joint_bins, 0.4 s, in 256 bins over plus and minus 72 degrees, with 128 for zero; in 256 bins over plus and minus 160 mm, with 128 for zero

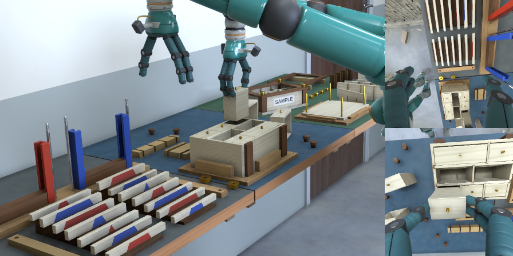R joints 124 42 -75 71 101 -98 -17, 576 -52 204, 0 -1 -100, 27 96 -1, 64, tips 0 -43 146, 12 38 146, -12 38 147. L joints 136 62 -91 40 -75 110 -16, 621 364 328, 0 0 -100, 91 -41 0, 126, tips 0 75 145, 12 -74 147, -12 -74 147. Torso joints 390. Base. Camera 24 1688 598, 36 -89 -27, -93 -36 -5

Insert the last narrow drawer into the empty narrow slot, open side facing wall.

127 128 128 128 128 129 128 100 128 128 128 128 128 128 128 128 128 128 128 128 128 128 128 128 255 128 128 128 128 128 128 128 128 128 128 128 128 128
